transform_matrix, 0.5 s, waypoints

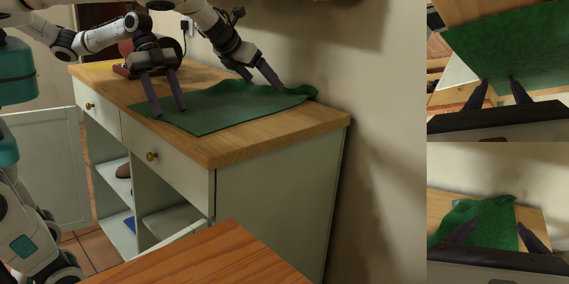R 695 -258 930, 73 4 -68, 6 -100 0, 112. L 425 -198 881, 1 -62 -79, 100 0 1, 60. Camera -40 -1062 1226, 52 75 -41, 82 -57 1
right matrix: 0.676 0.057 0.735 0.695 0.042 -0.998 0.039 -0.258 0.736 0.005 -0.677 0.930; gripper: 0.112
left matrix: 0.004 1.000 0.005 0.425 0.787 0.000 -0.617 -0.198 -0.617 0.007 -0.787 0.881; gripper: 0.060

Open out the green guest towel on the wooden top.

right matrix: 0.707 0.051 0.706 0.680 0.040 -0.999 0.032 -0.262 0.707 0.005 -0.708 0.932; gripper: 0.109
left matrix: 0.003 1.000 0.004 0.425 0.789 0.000 -0.614 -0.198 -0.614 0.005 -0.789 0.879
